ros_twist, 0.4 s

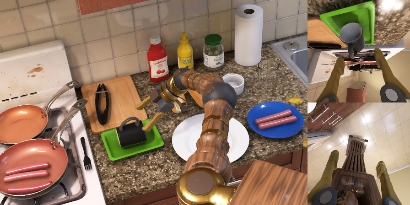R 364 33 329, 0 0 -100, 0 -100 0, 100. L 460 659 135, -36 60 -71, -70 -68 -22, 80. Camera -622 -101 1291, 64 42 -64, 48 -87 -9

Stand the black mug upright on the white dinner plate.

right_twist: {linear: {x: 0.000, y: 0.000, z: 0.000}, angular: {x: 0.00, y: 0.00, z: 0.00}}
right_gripper: {position: 0.100}
left_twist: {linear: {x: -0.023, y: 0.043, z: -0.051}, angular: {x: 0.01, y: 0.01, z: 0.02}}
left_gripper: {position: 0.080}
